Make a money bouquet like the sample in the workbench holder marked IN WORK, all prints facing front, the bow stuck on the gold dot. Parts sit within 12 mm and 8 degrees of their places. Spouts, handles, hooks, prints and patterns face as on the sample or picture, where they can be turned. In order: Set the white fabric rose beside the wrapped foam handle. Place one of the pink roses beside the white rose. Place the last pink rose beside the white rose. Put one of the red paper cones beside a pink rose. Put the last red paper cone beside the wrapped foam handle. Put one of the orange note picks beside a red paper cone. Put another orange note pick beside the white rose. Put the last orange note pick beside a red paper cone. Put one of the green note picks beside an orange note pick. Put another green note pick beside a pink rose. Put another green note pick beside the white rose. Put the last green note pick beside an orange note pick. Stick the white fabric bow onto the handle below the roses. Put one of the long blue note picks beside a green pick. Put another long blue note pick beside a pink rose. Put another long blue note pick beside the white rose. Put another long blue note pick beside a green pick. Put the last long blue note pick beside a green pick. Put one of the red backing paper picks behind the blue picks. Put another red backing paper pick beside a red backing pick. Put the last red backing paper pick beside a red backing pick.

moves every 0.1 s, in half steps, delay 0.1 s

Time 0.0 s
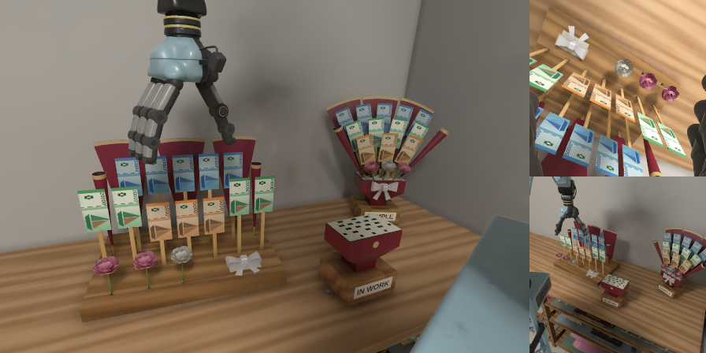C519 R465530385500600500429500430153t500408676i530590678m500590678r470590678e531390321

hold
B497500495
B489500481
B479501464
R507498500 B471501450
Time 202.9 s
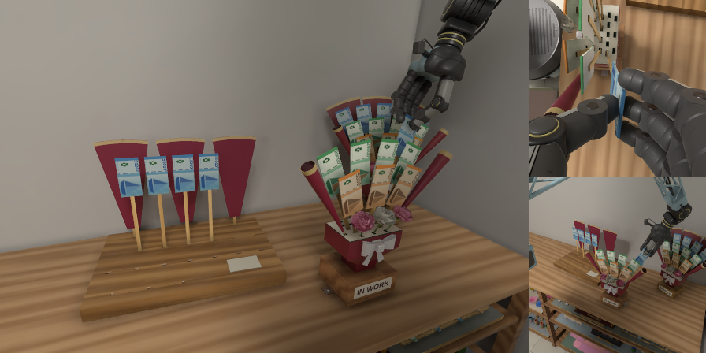C519 R590524430463591482460502592000t500491675i530509677m500510678r470509677e616388352

R494514495
R495514496
R494514495
R492514496
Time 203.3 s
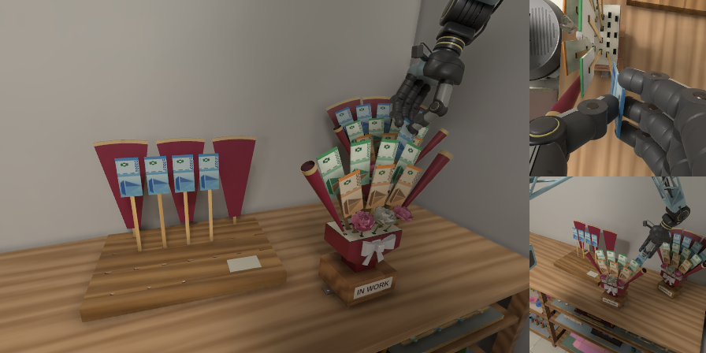C519 R590526429463591482460503592000t500491675i530509677m500510677r470509677e616389352

R492514496
R494512495
R495508496
hold
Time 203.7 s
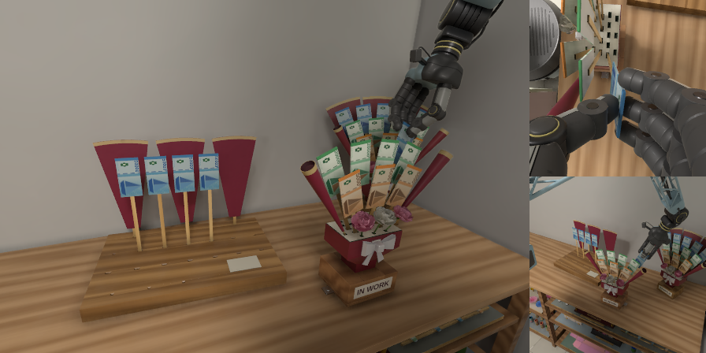C519 R589528428463591482460502592000t500491675i530509677m500510677r470509677e616390352

hold
R499502498t500507497i500497499m500493497r500497499
R499500498t500501500i500499500m500499500r500499500
R500500500t500499500i500501500m500501500r500501500
hold
Rt500499500i500501500m500501500r500501500
R499498498t500501500i500499500m500499500r500499500
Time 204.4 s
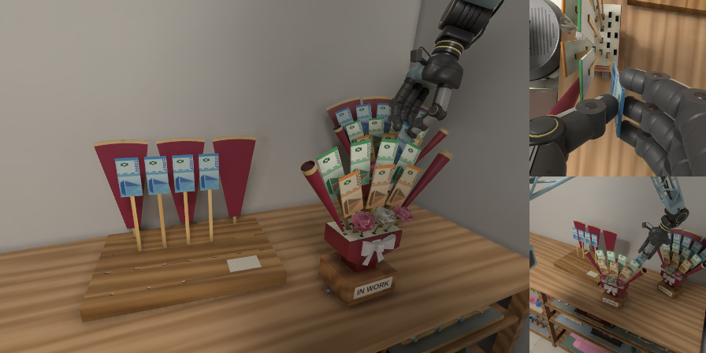C519 R589528428463591482460503592000t500489675i530510677m500512678r470510677e616390352

R501490502t500498500i500502500m500502500r500502500
R506478505t500493500i500507500m500506500r500507500
R509456509502500499500t500488499i500510500m500508500r500510500
R503440510t500491500i500507500m500506500r500507500
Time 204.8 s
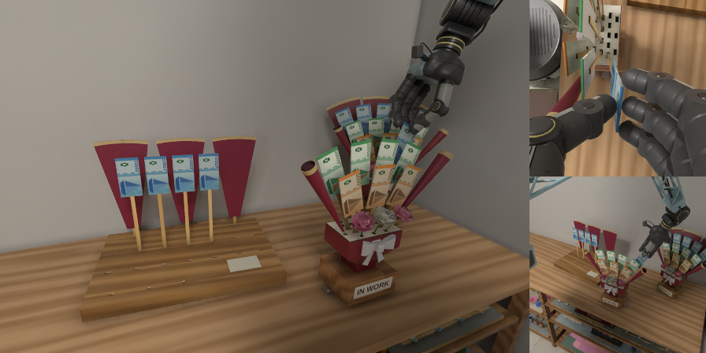C519 R590526428463591482460503592004t500487676i530512677m500514678r470512678e616389352

R463444507504502495500t500495500m500502500
R421460503506502491500
R395480501506502491500
R391496499507504493500
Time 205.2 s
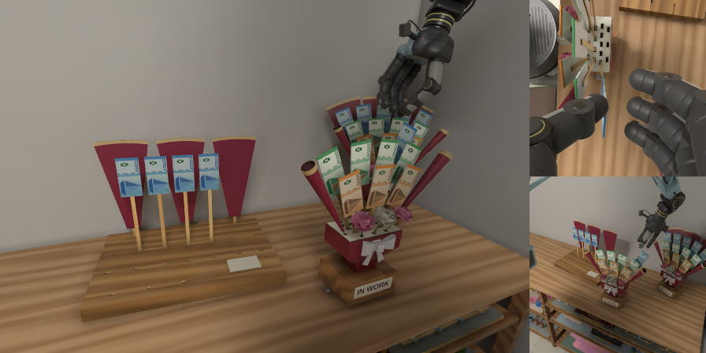C519 R579514430467593485461501592018t500478675i530519677m500519678r470519678e610380349

R394506500507504493500e440478506
R396510499507502493500e437484508
R394512500507502493500e431488510
R393516498506502491500e428492512
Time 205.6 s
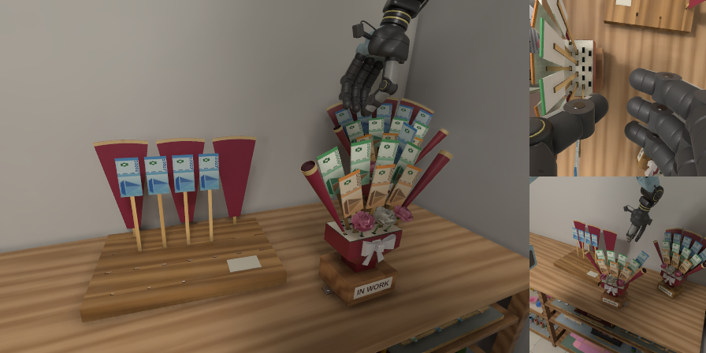C519 R556516430472596491464499593018t500478675i530519677m500519678r470519678e596374350

R396518499506502491500
R396520499507504493500
R394522497507504493500
R394522497507502493500
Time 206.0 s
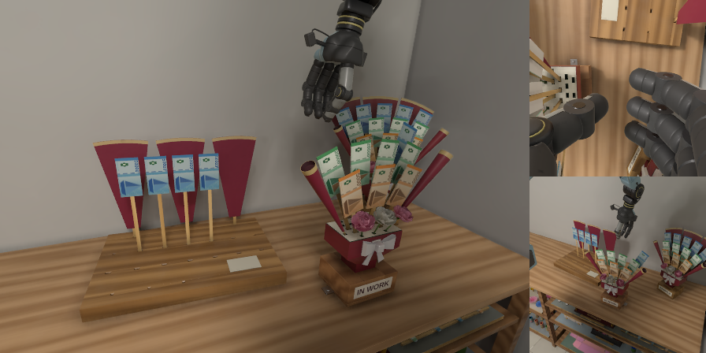C519 R533520430478597495466497594018t500478675i530519677m500519678r470519678e579373353

R396522499507502493500
R397522500507502493500
R398524499507502493500
R397524497507502493500
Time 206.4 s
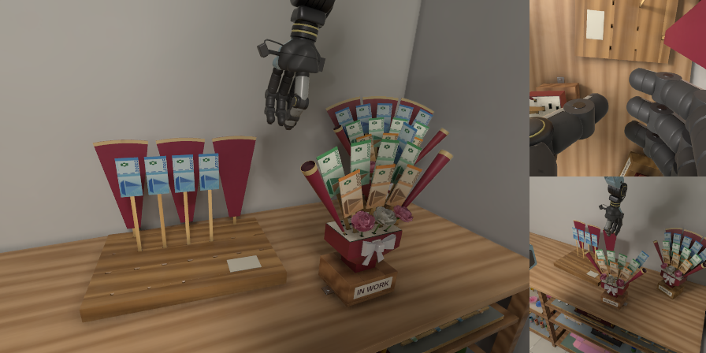C519 R510525430484599500467495594018t500478675i530519677m500519678r470519678e560375355

R396524499507504493500
R396524499507504493500
R396526499509502491500
R400526498509502491500
